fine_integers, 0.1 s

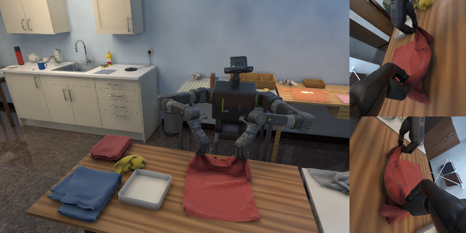R 582 -134 126, 9 -16 -98, 53 84 -8, 0, tips 13 39 125, 17 51 125, 3 48 126, -13 47 122, -28 49 110. L 562 85 126, 5 18 -98, -68 73 9, 0, tips 16 -47 121, 21 -59 125, 4 -58 124, -13 -54 122, -28 -56 109. Base. Camera 1638 37 843, -87 -26 -42, -28 96 -2
58213,-13402,12634,8253,28893,-1883,0,1312,3874,12493,1694,5081,12548,298,4820,12574,-1266,4720,12171,-2805,4913,10959,56193,8486,12587,-10936,28137,2188,0,1563,-4657,12060,2122,-5853,12508,382,-5756,12353,-1259,-5433,12181,-2758,-5620,10949,0,0,0

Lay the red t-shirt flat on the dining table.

58012,-13204,11926,6905,29407,-2436,0,1760,6239,11539,1945,3655,11974,442,4101,12197,-1265,4745,12168,-2797,4911,10960,55812,8181,11910,-9961,28727,2640,48,1707,-5639,11596,2050,-4818,12110,409,-5606,12300,-1260,-5474,12183,-2752,-5617,10950,-4,3,-1
